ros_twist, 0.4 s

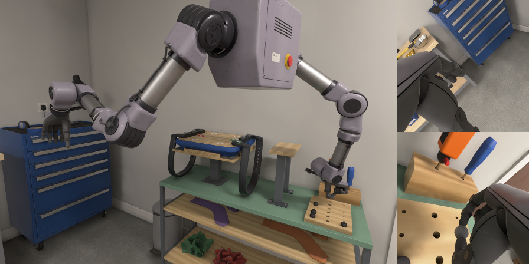R -178 -534 775, -7 -15 -99, -38 -91 16, 8, tips 15 28 108, 22 60 110, 5 43 69, -11 40 62, -27 38 56. L 592 424 1066, 0 0 -100, -100 0 0, 96, tips 15 12 123, 26 -105 124, 5 -106 125, -16 -106 122, -40 -102 103. Base. Camera -379 662 1263, 68 -71 -17, -72 -69 2

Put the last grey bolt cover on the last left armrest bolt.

right_twist: {linear: {x: -0.006, y: 0.085, z: 0.093}, angular: {x: -0.67, y: 0.27, z: 0.16}}
right_gripper: {position: 0.005}
right_thumb: {thumb_x: 0.000, thumb_y: 0.000, thumb_z: 0.000}
right_index: {index_x: 0.000, index_y: 0.000, index_z: 0.000}
right_middle: {middle_x: 0.000, middle_y: 0.000, middle_z: 0.000}
right_ring: {ring_x: 0.000, ring_y: 0.000, ring_z: 0.000}
right_little: {little_x: 0.000, little_y: 0.000, little_z: 0.000}
left_twist: {linear: {x: 0.000, y: 0.000, z: 0.000}, angular: {x: 0.00, y: 0.00, z: 0.00}}
left_gripper: {position: 0.096}
left_thumb: {thumb_x: 0.000, thumb_y: 0.000, thumb_z: 0.000}
left_index: {index_x: 0.000, index_y: 0.000, index_z: 0.000}
left_middle: {middle_x: 0.000, middle_y: 0.000, middle_z: 0.000}
left_ring: {ring_x: 0.000, ring_y: 0.000, ring_z: 0.000}
left_little: {little_x: 0.000, little_y: 0.000, little_z: 0.000}
cmd_vel: {linear: {x: 0.000, y: 0.000}, angular: {z: 0.000}}
